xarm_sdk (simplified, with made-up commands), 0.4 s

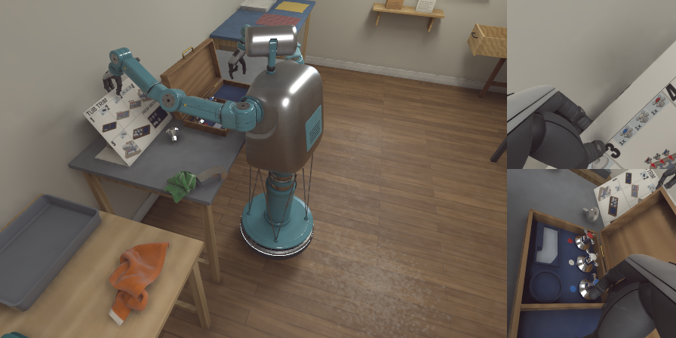R 418 -227 1013, -7 -12 -99, 48 86 -14, 40, tips 15 9 125, 15 84 125, 7 44 74. L 738 320 1071, -1 0 -100, -98 -18 1, 0, tips 17 -44 121, 20 -56 125, 4 -56 124. Base. Camera -454 1108 1824, 36 -62 -69, -86 -51 1
right.set_servo_cartesian([418.5, -227.0, 1013.2, -171.9, 0.0, 150.9])
right.set_gripper_position(352)
right.move_thumb(14.7, 9.2, 124.7)
right.move_index(15.0, 84.1, 125.4)
right.move_middle(6.5, 43.8, 73.8)
left.set_servo_cartesian([738.5, 319.9, 1070.7, 179.3, 0.0, -79.8])
left.set_gripper_position(0)
left.move_thumb(16.7, -44.3, 121.1)
left.move_index(20.1, -56.4, 124.7)
left.move_middle(4.4, -56.3, 124.4)
base.move(0.0, 0.0, 0.0)

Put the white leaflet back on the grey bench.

right.set_servo_cartesian([418.6, -227.1, 1013.4, -172.0, 0.0, 150.9])
right.set_gripper_position(350)
right.move_thumb(14.8, 9.0, 124.7)
right.move_index(15.1, 84.1, 125.4)
right.move_middle(6.6, 43.8, 73.5)
left.set_servo_cartesian([745.1, 321.6, 1066.6, 179.6, 0.2, -79.9])
left.move_thumb(17.7, -60.3, 114.1)
left.move_index(19.8, -41.1, 118.2)
left.move_middle(4.1, -50.8, 122.0)
